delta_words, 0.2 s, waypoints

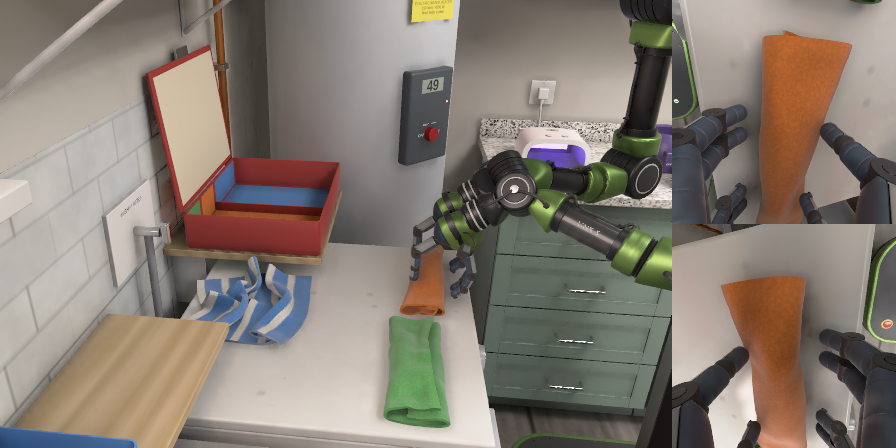R 221 595 1113, -27 96 3, 96 27 -12, 66, tips 0 -42 146, 12 40 147, -12 41 147. L 204 593 1010, -29 96 4, -95 -29 13, 68, tips 0 43 146, 12 -42 147, -12 -42 147. Base. Camera 628, 0 42 91, 100 -1 0

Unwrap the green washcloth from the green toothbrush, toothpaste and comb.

R right 5 up 12 near 1 tipright 1 open 6t500497500i500504500m500503500 L right 5 up 13 near 1 tipnear 1 tipright 2 open 4t500502500i500498500m500498500 B500500500
